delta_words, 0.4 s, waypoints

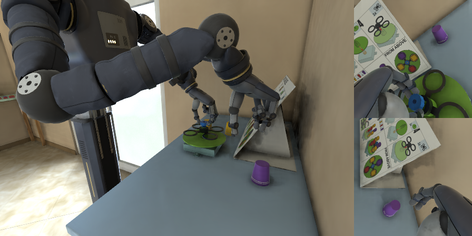R 164 152 377, 0 100 0, 93 -1 37, 60, tips 15 10 124, 24 84 125, 6 84 125, -10 40 66, -21 39 59. L 99 224 639, 0 100 0, -91 0 42, 25, tips 15 -27 123, 23 -67 125, 6 -67 124, -10 -40 65, -21 -39 59. Base. Camera 336, -1 30 95, 100 4 0

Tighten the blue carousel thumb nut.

R right 0 tipaway 0 open 1t500500500i500501500m500500500r500500500l500500499 L right 1 down 1 near 1 cw 26 close 17t502476492i499511497m499510497r500500496l501500497 B500500500
